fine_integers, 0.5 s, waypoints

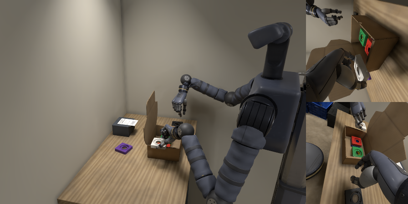R 513 -241 982, -16 3 -99, 17 99 0, 13, tips 15 27 124, 15 66 125, 6 43 74, -10 40 66, -21 39 60. L 494 96 967, 72 19 -66, -26 97 0, 47, tips 15 -5 125, 15 -89 126, 6 -45 63, -11 -43 56, -22 -42 51. Base. Camera 31 1006 1618, 45 -81 -39, -87 -48 0
51301,-24121,98182,-2559,-29676,-197,1260,1520,2707,12427,1536,6606,12540,633,4327,7436,-970,4023,6591,-2076,3921,5971,49419,9573,96696,-3016,22814,1362,4672,1540,-520,12500,1504,-8852,12593,648,-4532,6273,-1051,-4264,5594,-2206,-4156,5115,0,0,0

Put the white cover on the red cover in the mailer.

51297,-24123,98137,-2559,-29666,-206,1216,1500,2676,12447,1516,6667,12549,624,4402,7473,-983,4102,6621,-2088,3855,5916,51198,1695,95846,-3342,22678,1478,3128,1567,-2345,12438,1602,-7062,12585,651,-4462,6265,-1072,-4289,5563,-2135,-4072,5181,-1,1,2
